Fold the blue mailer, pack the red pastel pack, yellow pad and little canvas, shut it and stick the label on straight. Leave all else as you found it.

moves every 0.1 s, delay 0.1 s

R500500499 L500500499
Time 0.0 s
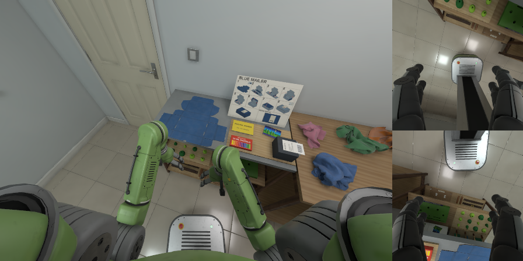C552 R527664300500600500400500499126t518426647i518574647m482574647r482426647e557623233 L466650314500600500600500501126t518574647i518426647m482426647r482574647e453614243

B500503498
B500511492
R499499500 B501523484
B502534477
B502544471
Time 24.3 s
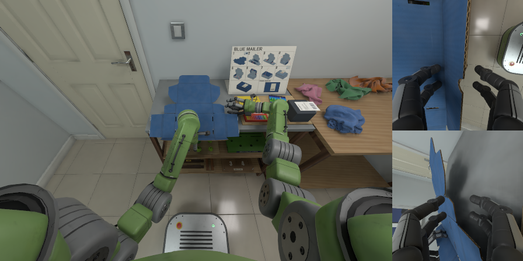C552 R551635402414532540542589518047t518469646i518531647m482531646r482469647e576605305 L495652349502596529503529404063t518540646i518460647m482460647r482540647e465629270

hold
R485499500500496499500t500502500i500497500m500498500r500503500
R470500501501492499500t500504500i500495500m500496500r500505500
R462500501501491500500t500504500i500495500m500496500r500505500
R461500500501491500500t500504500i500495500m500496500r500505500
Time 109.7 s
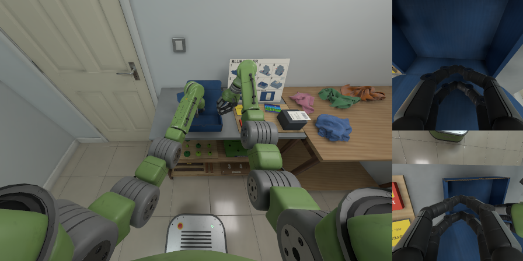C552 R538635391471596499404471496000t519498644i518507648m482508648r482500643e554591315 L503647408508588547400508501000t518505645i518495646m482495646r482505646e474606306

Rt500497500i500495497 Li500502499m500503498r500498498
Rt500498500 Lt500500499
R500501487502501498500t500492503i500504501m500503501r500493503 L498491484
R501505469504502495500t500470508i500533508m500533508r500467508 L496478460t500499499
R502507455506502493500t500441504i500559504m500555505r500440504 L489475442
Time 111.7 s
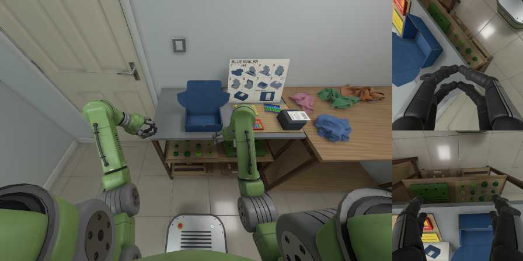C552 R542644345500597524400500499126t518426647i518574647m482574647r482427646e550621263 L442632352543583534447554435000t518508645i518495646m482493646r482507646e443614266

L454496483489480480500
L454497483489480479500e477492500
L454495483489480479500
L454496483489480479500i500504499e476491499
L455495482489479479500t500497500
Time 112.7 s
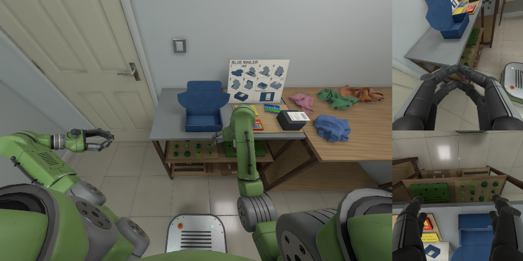C552 R542644345500597524400500499126t518426647i518574647m482574647r482427646e551622263 L400628336567556548536532412000t518508646i518495647m482493646r482507646e422603264

L502499499500500501500
L501499499
hold
Lm500504499
hold
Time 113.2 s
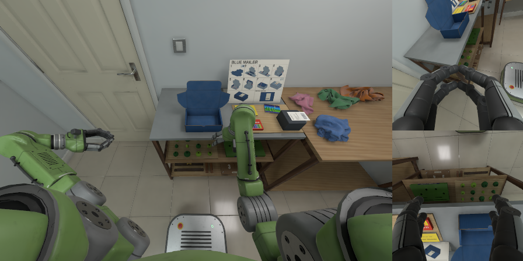C552 R542644345500597524400500500126t518426647i518574647m482574647r482427646e550622263 L400628336567557548536532412000t518508646i518495646m482493646r482507646e422603264

L502498498
R502500498 L502497497
L502497497
hold
R501499499 L501499499
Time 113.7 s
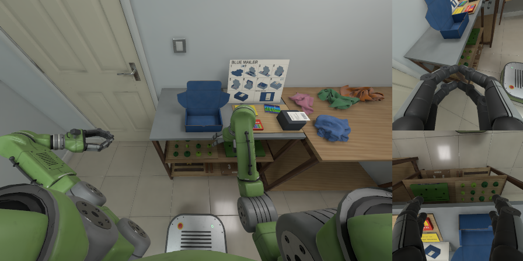C552 R542644344500597524400500499126t518426647i518574647m482574647r482427646e550622263 L400627335567557548535532412000t518508646i518495646m482494646r482507646e422603264

hold
Rt500499499m500501500r500499500
Rt500494496i500506497m500506497r500493497
Rt500484490i500516491m500516491r500484491 Lt500498499i500503498
Rt500477484i500524485m500523485r500477486
Rt500479484i500522485m500522485r500478485
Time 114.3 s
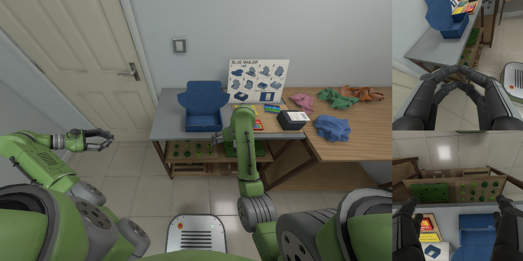C552 R543644344500597524400500500126t518415640i518584642m482584642r482416641e550622263 L400627335567557547535532412000t518508646i518495646m482494646r482507646e422603264

Rt500488490
Rt500496496
hold
hold
B501499500
B505494500
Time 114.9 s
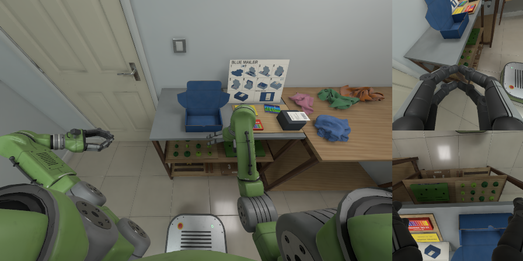C552 R543644344500597524400500500126t518399627i518602629m482602629r482399629e550622263 L400628335567557547535532412000t518508646i518495646m482494646r482507646e422603264

B513486501
B522476502
B529468502
B535461502
B540456503
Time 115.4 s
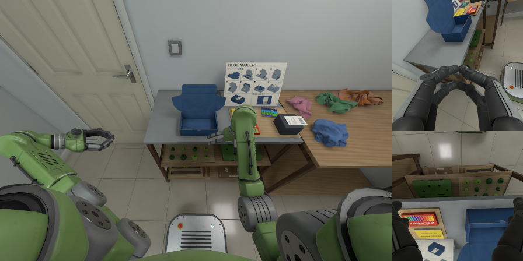C552 R544644345500597525400501500126t518399627i518602629m482602629r482399629e550622262 L401627336567557548535532412000t518508646i518495646m482494646r482507646e422603263

B543453504
B543452504
B543452503
B541455503
B537460502
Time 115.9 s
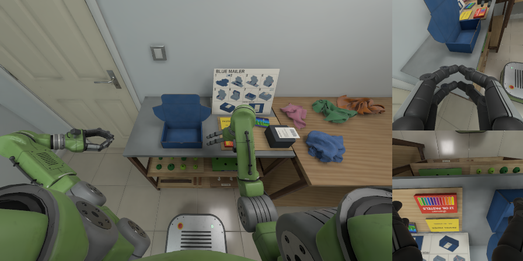C552 R542644344500597524400500500126t518399627i518602629m482602629r482399629e548622261 L400627335567557547535532412000t518508646i518495646m482494646r482507646e420603261

B531466502
B525472502
B517481502
B509490501
hold
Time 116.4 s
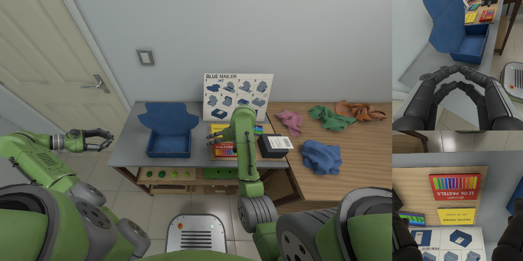C552 R542645343500597524400500499126t518399627i518602629m482602629r482399629e548622261 L399627334567558547535532412000t518508646i518495646m482494646r482507646e420602262

hold
hold
hold
hold
hold
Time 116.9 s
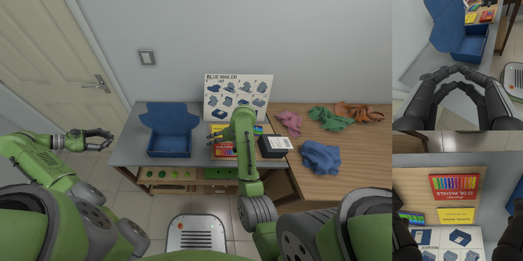C552 R543644345500597524400501499126t518399627i518602629m482602629r482399629e551622263 L400628335567557548536532412000t518508646i518495646m482494646r482507646e423603264

Li500504498
hold
hold
R501501499r500501500
R503509500496500500500t500505504i500495503m500495503r500506503 Li500504499
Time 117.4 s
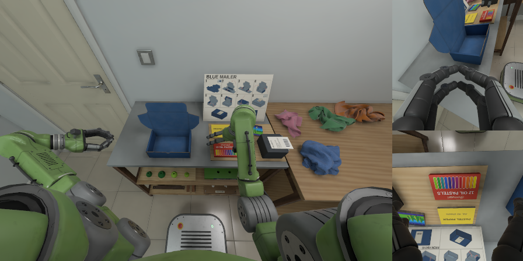C552 R543644344500597524400500499126t518399627i518602629m482602629r482399629e550622263 L400627335567557548535532412000t518508646i518495646m482494646r482507646e422603264

R505517500493500500500r500505503e501494505 Le500501500
R505520500492500501500i500495503m500495503
R505519499492500501500t500502501i500496503m500496502r500503502
R503512499t500502501i500499501m500498501r500499500
R502504499t500501501r500499500
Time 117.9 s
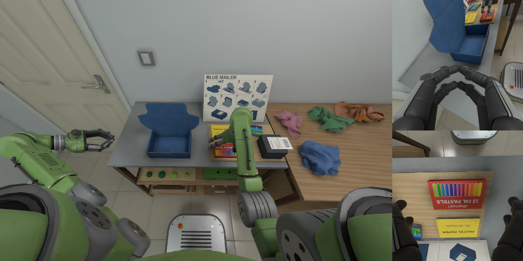C552 R544654344500599512400500499126t518404631i518595633m482595633r482406634e550621266 L400628335567557547535532412000t518508646i518495646m482494646r482507646e422604264

Rr500499499
hold
R501500499499500500500t500502502i500498500m500497501r500501500
R500507498497501500500t500505504i500496502m500495503r500505503
R500514498495501500500t500505505i500496503m500495504r500505504
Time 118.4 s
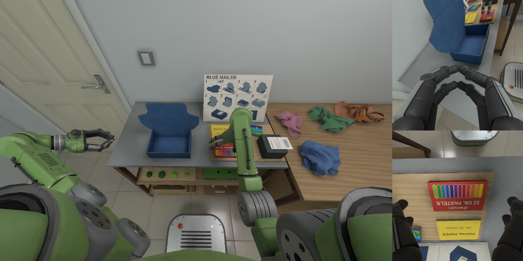C552 R544655344500599511400500500126t518406633i518594634m482593634r482406633e551622266 L400628335567557548535532412000t518508646i518495646m482494646r482507646e422604264

R500518498494500500500t500505504i500495504m500495504r500505504
R500518498494500500500t500506504m500495504r500505503
R500518498496500500500t500507504i500495503m500494504r500507505
R501516498497500500500i500493505m500494504r500506505
R501510499t500504502m500494503r500505503
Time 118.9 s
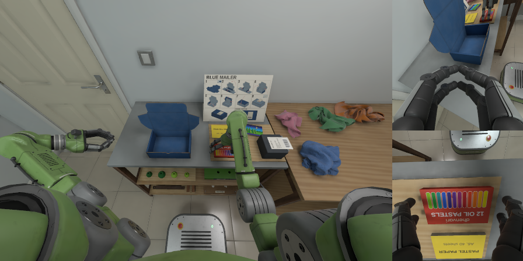C552 R544665343500600501400500500126t518416640i518588638m482585640r482414640e550622269 L400628335567557548535532412000t518508646i518495646m482494646r482507646e422604264

R501503499t500502502i500494504m500495503r500508504
Rt500502502i500493504m500496503r500508504
Rt500502502i500493504m500497502r500505503
Rt500504502i500494503m500495502r500500501
Rt500504502i500494502m500494502r500498499
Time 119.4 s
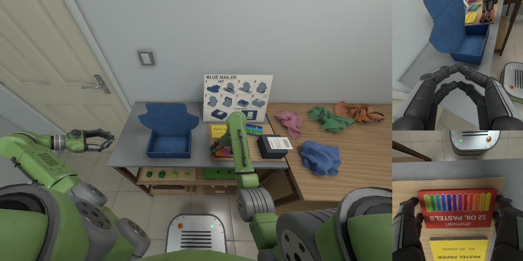C552 R544666343500600500400500500126t518420643i518578645m482578644r482422644e550623269 L400628335567557548535532412000t518508646i518495646m482494646r482507646e422604264

Rt500504502i500499500m500499500r500499499
Rt500501500i500496502m500499501r500508503
Rt500508503i500486505m500489504r500517506
Rt500514505i500476507m500478507r500525508
Rt500515505i500473507m500476507r500527508
R501497499m500477506r500526507
R501491499501500500500
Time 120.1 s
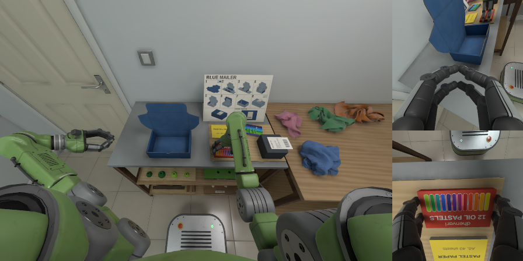C552 R544666343500600500400500500126t518423645i518575646m482575646r482423645e550623269 L400628335567557548535532412000t518508646i518495646m482494646r482507646e422604264

R501476499506500500500
R500463498511500500500
R496457497515500500500e500501486
R488460498515500500500
R472474502510500500500
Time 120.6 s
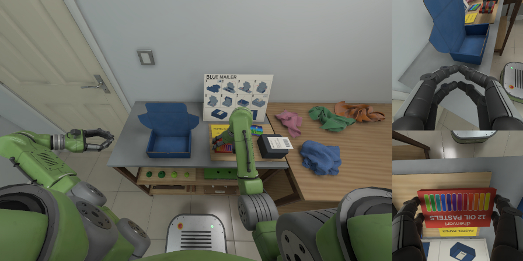C552 R543649343500598518400500500126t518423645i518575646m482575646r482423645e550621264 L400627335567557547535531412000t518508646i518495646m482494646r482507646e422603264

R458489505504500500500
R450498506
R449499506501499501500
R449499505
R450499504
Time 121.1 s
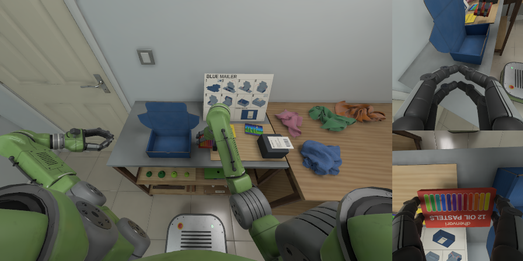C552 R519645346501597524400501500126t518423645i518575646m482575646r482423645e545619266 L400627335567557547535532412000t518508646i518495646m482494646r482507646e422603264

R450499504
R450499504
R449499505501500501500
R449499505e473494516
R450499505e472493516
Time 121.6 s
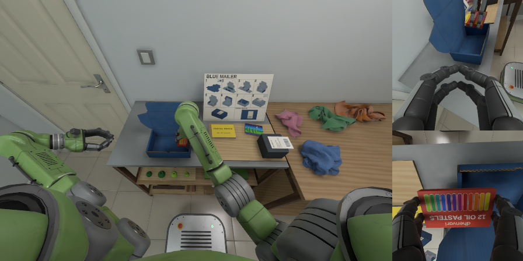C552 R491644349501597524400501500126t518423645i518575646m482575646r482423645e533614274 L400627335567557548536532412000t518508646i518495646m482494646r482507646e422603264

R451499506e471491517 Le499500501
R451498508
R454498509
R472498506
R491499501
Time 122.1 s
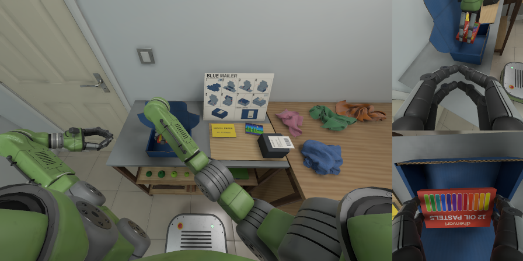C552 R467643352501597524400501500126t518423645i518575646m482575646r482423645e517607283 L400626335567557548536532412000t518508646i518495646m482494646r482507646e423602264

Rr500524507
hold
hold
hold
R501499500
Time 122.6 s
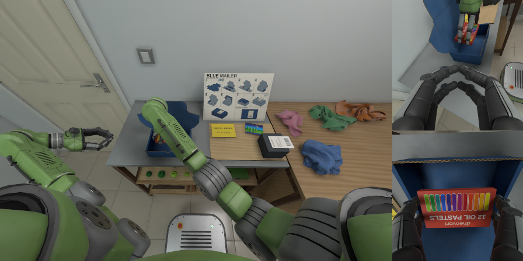C552 R465643353500597525400500500126t518423645i518575646m482575646r482423645e515606284 L400626335567557548535532412000t518508646i518495646m482494646r482507646e422602264

R501499500
hold
hold
hold
hold
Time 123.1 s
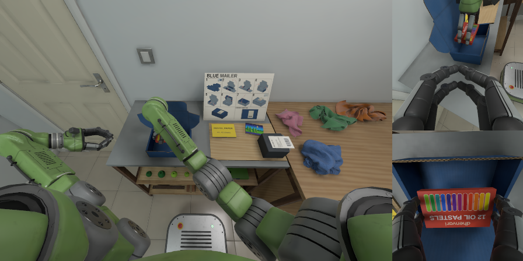C552 R465643353500597525400500500126t518423645i518575646m482575646r482423645e515606284 L400626335567557547535532412000t518508646i518495646m482494646r482507646e423602264

R501514500494500500500
R501528500488500500500
R502531501487500500500
R502528501489500501500
R502524500492500501500
